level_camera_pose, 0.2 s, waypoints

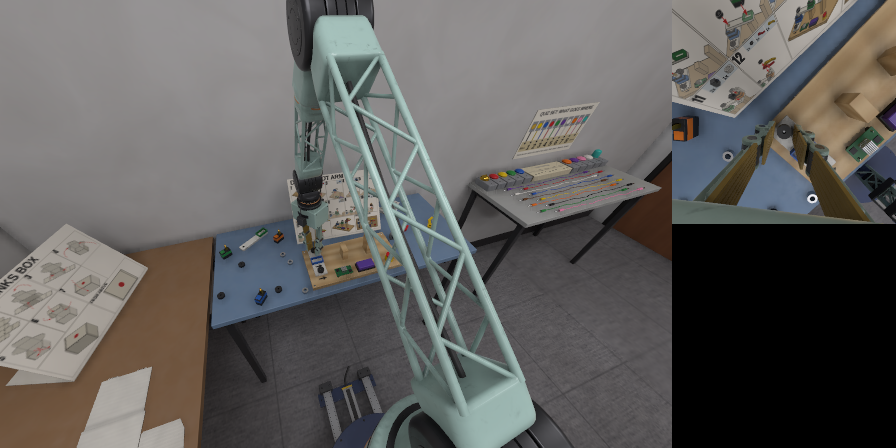R -98 772 720, 0 100 0, 81 0 -59, 36. Base. Camera 826, 0 66 75, 100 0 0
R476693430500600500581500441036 B500500500

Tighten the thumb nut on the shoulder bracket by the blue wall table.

R476693430500600500596500472036
